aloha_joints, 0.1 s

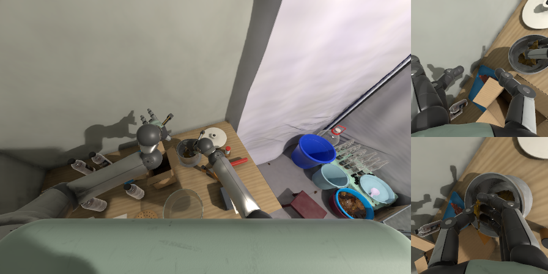R joints 8 -7 -27 86 -14 -56 150, 565 107 140, 48 44 -76, -17 -80 -57, 0, tips 0 -7 144, 23 5 145, 0 7 146, -23 5 145. L joints 26 40 -60 126 68 -90 42, 554 219 315, 69 13 -72, -47 -68 -57, 59, tips 0 39 145, 23 -102 129, 0 -38 147, -23 -102 129. Torso joints 933. Base. Head 0 54. Camera 127 3 849, 58 0 -82, 0 -100 0
[0.457, 0.694, -1.041, 2.197, 1.187, -1.563, 0.732, 0.47, 0.000, 0.039, 0.145, 0.023, -0.102, 0.129, 0.000, -0.038, 0.147, -0.023, -0.102, 0.129, 0.132, -0.121, -0.470, 1.501, -0.239, -0.972, 2.610, 0.00, 0.000, -0.007, 0.144, 0.023, 0.005, 0.145, 0.000, 0.007, 0.146, -0.023, 0.005, 0.145, 0.933, 0.000, 0.000, 0.000, 0.000, 0.951]

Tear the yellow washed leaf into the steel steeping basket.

[0.457, 0.693, -1.042, 2.195, 1.187, -1.562, 0.732, 0.47, 0.000, 0.039, 0.145, 0.023, -0.103, 0.130, 0.000, -0.038, 0.147, -0.023, -0.102, 0.129, 0.130, -0.128, -0.456, 1.471, -0.283, -0.938, 2.686, 0.00, 0.000, 0.005, 0.138, 0.023, 0.001, 0.144, 0.000, -0.004, 0.141, -0.023, 0.000, 0.143, 0.933, 0.000, 0.000, 0.000, 0.000, 0.951]
